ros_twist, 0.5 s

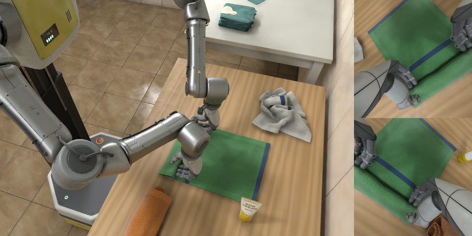R 550 -124 43, -70 3 -71, 71 -4 -70, 27, tips 15 29 134, 25 73 135, 7 72 135, -11 71 131. L 561 67 43, -70 4 -71, -71 4 70, 27, tips 15 -29 134, 25 -72 135, 6 -72 135, -11 -71 131. Base. Camera 742 -630 990, -22 59 -78, 95 32 -3

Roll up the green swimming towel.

right_twist: {linear: {x: 0.003, y: 0.001, z: 0.003}, angular: {x: 0.00, y: -0.03, z: 0.00}}
right_gripper: {position: 0.026}
right_thumb: {thumb_x: -0.001, thumb_y: -0.003, thumb_z: -0.001}
right_index: {index_x: 0.000, index_y: 0.003, index_z: 0.000}
right_middle: {middle_x: 0.000, middle_y: 0.004, middle_z: 0.000}
right_ring: {ring_x: 0.000, ring_y: 0.004, ring_z: 0.000}
left_twist: {linear: {x: 0.004, y: -0.001, z: 0.003}, angular: {x: 0.00, y: -0.04, z: 0.00}}
left_gripper: {position: 0.027}
left_thumb: {thumb_x: -0.001, thumb_y: 0.004, thumb_z: 0.000}
left_index: {index_x: 0.000, index_y: -0.004, index_z: 0.000}
left_middle: {middle_x: -0.001, middle_y: -0.004, middle_z: -0.001}
left_ring: {ring_x: 0.000, ring_y: -0.005, ring_z: 0.000}
cmd_vel: {linear: {x: 0.000, y: 0.000}, angular: {z: 0.000}}
